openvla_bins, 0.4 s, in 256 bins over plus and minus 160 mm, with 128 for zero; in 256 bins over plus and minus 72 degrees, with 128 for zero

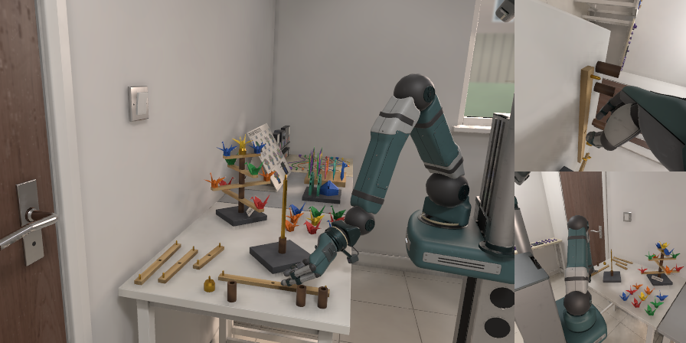R 74 259 966, -85 46 28, -20 22 -96, 16, tips 15 25 124, 16 69 125, 6 43 74. Base. Camera 506, 3 -97 -23

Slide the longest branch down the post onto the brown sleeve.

109 138 135 128 131 129 43 128 128 128 128 128 128 128 128 128 128 128 128
